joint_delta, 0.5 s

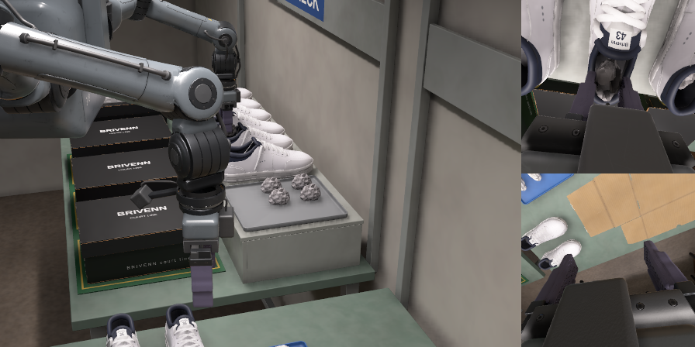R joints 2 117 -13 122 -66 17 122, 331 -489 434, 0 0 -100, 0 -100 0, 94. L joints 87 86 -112 79 -65 5 100, 340 652 251, 0 -1 -100, 27 -96 0, 34. Torso joints 683. Base. Camera 391 -1358 1004, 3 91 -42, 100 -3 0

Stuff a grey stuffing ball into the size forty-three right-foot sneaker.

L481493492497530500506510 B500500500
